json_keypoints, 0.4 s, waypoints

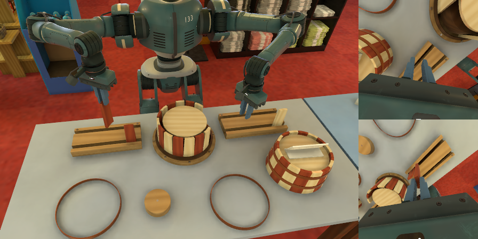R 438 -293 267, 0 0 -100, -54 -84 0, 10. L 475 223 164, 1 0 -100, -91 -41 -1, 19. Base. Camera 1133 -154 830, -70 13 -70, 17 99 1
{"right": {"points": [438.6, -293.5, 386.6, 446.4, -280.4, 266.6, 430.4, -305.6, 266.6]}, "left": {"points": [474.1, 223.7, 283.9, 457.3, 215.3, 163.8, 492.8, 231.2, 164.0]}, "base": [0.0, 0.0, 0.000]}

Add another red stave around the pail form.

{"right": {"points": [447.0, -180.6, 387.1, 444.5, -169.8, 267.1, 450.6, -188.9, 267.0]}, "left": {"points": [445.5, 355.4, 282.4, 427.0, 352.8, 162.3, 465.6, 357.4, 162.5]}, "base": [0.1, -0.1, 0.000]}
